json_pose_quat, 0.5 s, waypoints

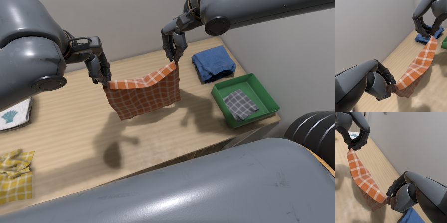R 465 -138 312, -19 -3 -98, 87 46 -18, 0, tips 17 42 121, 24 57 124, 6 54 123, -13 51 121. L 433 85 309, -21 -4 -98, -96 21 20, 0, tips 16 -44 121, 24 -57 124, 6 -56 124, -13 -52 121. Base. Camera 111 -17 662, 44 -12 -89, -26 -96 0
{"right": {"position": [0.465, -0.138, 0.312], "rotation": [0.077, -0.515, -0.851, 0.062], "gripper": 0.000, "thumb": [0.017, 0.042, 0.121], "index": [0.024, 0.057, 0.124], "middle": [0.006, 0.054, 0.123], "ring": [-0.013, 0.051, 0.121]}, "left": {"position": [0.433, 0.085, 0.309], "rotation": [0.095, 0.627, -0.772, -0.051], "gripper": 0.000, "thumb": [0.016, -0.044, 0.121], "index": [0.024, -0.057, 0.124], "middle": [0.006, -0.056, 0.124], "ring": [-0.013, -0.052, 0.121]}, "base": [0.000, 0.000, 0.000]}

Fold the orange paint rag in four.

{"right": {"position": [0.465, -0.139, 0.312], "thumb": [0.020, 0.061, 0.112], "index": [0.023, 0.042, 0.118], "middle": [0.006, 0.049, 0.121]}, "left": {"thumb": [0.020, -0.062, 0.113], "index": [0.023, -0.042, 0.118], "middle": [0.006, -0.050, 0.121]}, "base": [0.000, 0.000, -0.032]}
